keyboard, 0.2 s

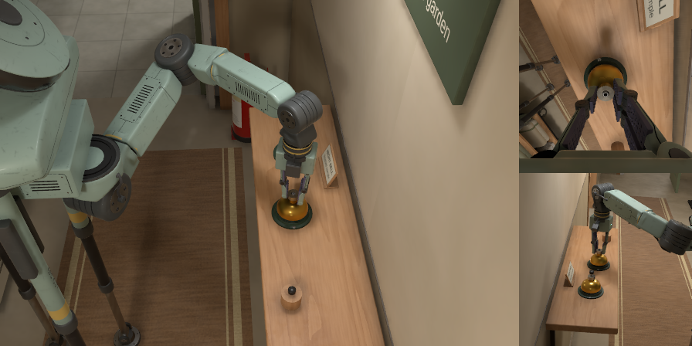R 88 970 831, 0 100 0, 98 0 -22, 26. Camera 1049, 1 74 68, 100 -1 0

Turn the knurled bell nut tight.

> e21 x26
